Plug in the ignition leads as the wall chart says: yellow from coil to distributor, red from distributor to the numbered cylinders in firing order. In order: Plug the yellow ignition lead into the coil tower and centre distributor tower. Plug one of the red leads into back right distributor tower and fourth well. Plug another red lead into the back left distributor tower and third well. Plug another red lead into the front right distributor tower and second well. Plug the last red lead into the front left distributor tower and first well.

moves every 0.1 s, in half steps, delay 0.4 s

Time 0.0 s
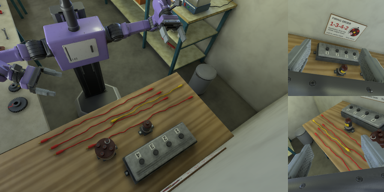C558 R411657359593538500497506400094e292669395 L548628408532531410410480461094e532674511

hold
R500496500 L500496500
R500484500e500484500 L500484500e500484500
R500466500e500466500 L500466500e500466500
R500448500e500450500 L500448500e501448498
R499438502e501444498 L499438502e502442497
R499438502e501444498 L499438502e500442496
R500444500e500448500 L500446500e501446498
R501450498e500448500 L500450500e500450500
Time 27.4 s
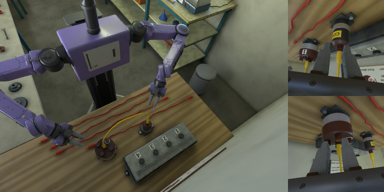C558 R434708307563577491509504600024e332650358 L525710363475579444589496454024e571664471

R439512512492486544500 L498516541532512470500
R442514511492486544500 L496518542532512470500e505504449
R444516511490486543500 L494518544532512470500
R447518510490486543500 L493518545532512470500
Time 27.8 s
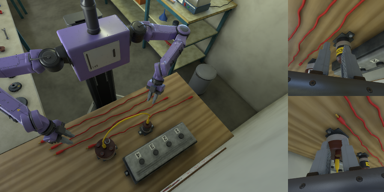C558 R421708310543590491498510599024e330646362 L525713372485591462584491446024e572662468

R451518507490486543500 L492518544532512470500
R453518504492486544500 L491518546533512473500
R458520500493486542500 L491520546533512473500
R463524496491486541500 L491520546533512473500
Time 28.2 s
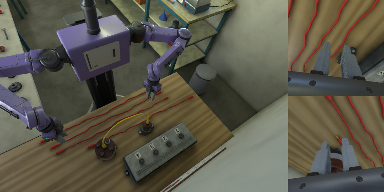C558 R411711312519598489487514598024e330645362 L525716380500598481578488438024e573662460

R464526497490486543500 L488520547532512470500
R464528497490486543500 L487520548532512470500
R463528499490486543500 L486520550532514470500
R464532501491486541500 L487522553531512472500
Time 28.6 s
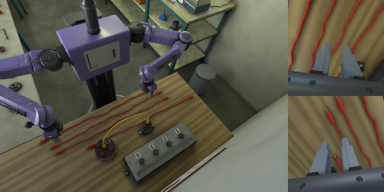C558 R402714312495599484475514596024e331646359 L523719388516599500571488430024e573661450

R464534506491486541500 L484524556531512472500
R463538508490486543500 L483528558531512472500
R462542512491488541500 L485528552530512474500
R461546518492488540500 L491530541529510476500
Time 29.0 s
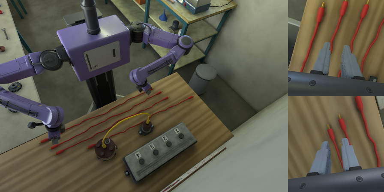C558 R396719312471593477463511592024e334650353 L521723396534593516563491423024e570658436

R460548523493490535500 L498532529525510478500
R463546526492490528500 L504532521521508480500
R472536523495492520500 L504524512516506486500
L503514507
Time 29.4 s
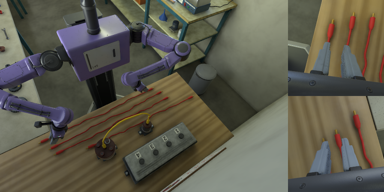C558 R389726313451582469454505588024e337657349 L518728406550581529556495417024e565657422

R494506506
hold
L500500500
hold
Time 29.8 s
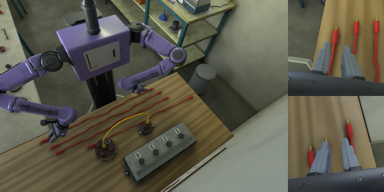C558 R383734318440572464448501586024e339662347 L519733409561571536552500414024e558659413

R487502502 L507506504
R465504507 L521516515
R444512511499500502500 L536526525
R435526510 L544534532499498502500
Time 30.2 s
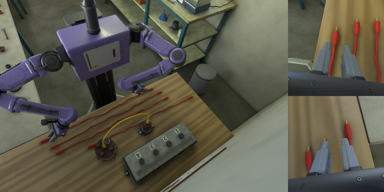C558 R383734318440571463448500585024e339663347 L519733409561571537552500414024e558659412

R441536504 L542538528
R455544496 L533538523
R469542493 L524534515
R482538491 L515530509
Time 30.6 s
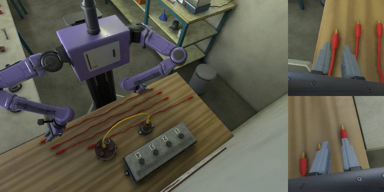C558 R377735319440571463448500585024e337659350 L523736412561571537552500414024e560660415

R489526495 L510522506
L505512503
hold
hold
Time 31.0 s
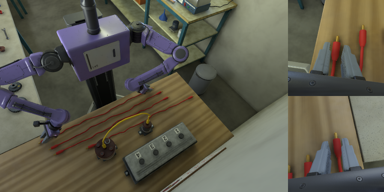C558 R369743318439570463448500585024e335655352 L528743416560571537552500415024e564662421

R500502500500502500476 L500502500500500500476
hold
R500502500500500500500
L501502498
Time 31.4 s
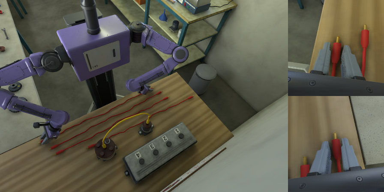C558 R368745318440570463448500585024e335656352 L529745416560571537552500415024e564664422

hold
hold
R502490497 L501490498
R504468493 L499470497
R512446488 L498448496
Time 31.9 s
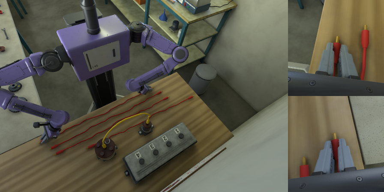C558 R368745318439570463448500586014e335656352 L529745416560571537553500415014e564664422

R518436485 L493438496
R521448485 L492446498
R513470489
L498488499
hold
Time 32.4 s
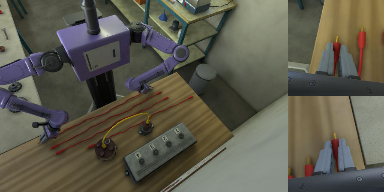C558 R369741317440571463448500586014e334654353 L529741416560571537552500415014e565661423

hold
hold
R513480489504502490500 L507474485496498507500
R525458478506504483500 L517450468489498514500
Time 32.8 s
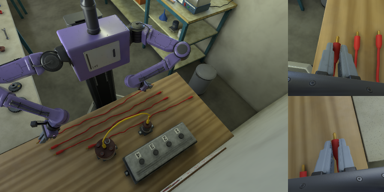C558 R371734315439571463448500586014e334653353 L528734415560571537552500415014e565656422

R539440470509506473500e492464516 L531428446483496520500
R546436474511508467500 L542422434479494522500
R550438479513508463500 L550420423475494525500
R552444485511508462500 L555422414473494528500
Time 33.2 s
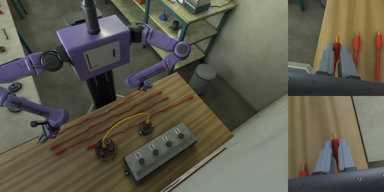C558 R372733315440571463448500586014e334653353 L528733415559572537553500415014e565656423

R549450488512508461500 L556428408472494530500
R549454493514510462500 L558436402472492530500
R552458492514510462500 L557444394472492530500
R555462491514510462500 L556450389472492530500
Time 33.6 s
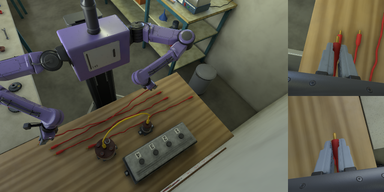C558 R379723310453583471453504588014e333647356 L535720404547583530556498417014e571647438

R558466486512508461500 L554456385471494532500
R560468483512508461500 L549462382469494532500
R561472481512508461500 L541468380467492534500
R562472479512508461500 L534474380467492534500
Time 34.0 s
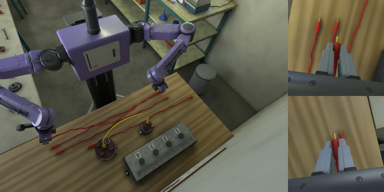C558 R388714308472594480459507591014e331646359 L545708388530594517560495420014e572645449

R564476480512508461500 L524482381469492535500
R564478480514508462500 L514488382469492535500
R564480480514510462500 L501494383467492534500
R564482480512510461500 L490500386467490534500
